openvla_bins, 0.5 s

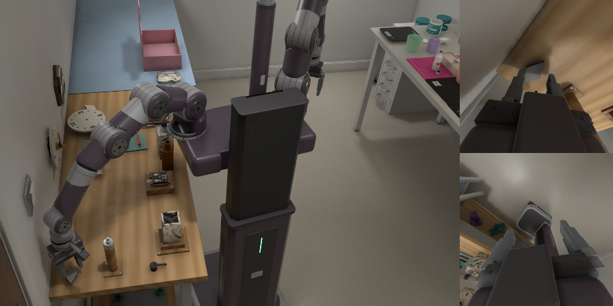R 305 -259 1970, -4 76 64, 93 27 -26, 94. L -499 361 1545, -4 76 65, 73 -42 54, 47. Base. Camera 1336, 5 -76 -64

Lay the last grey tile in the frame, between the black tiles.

128 128 128 128 128 128 255 124 140 134 128 128 128 128 128 128 128
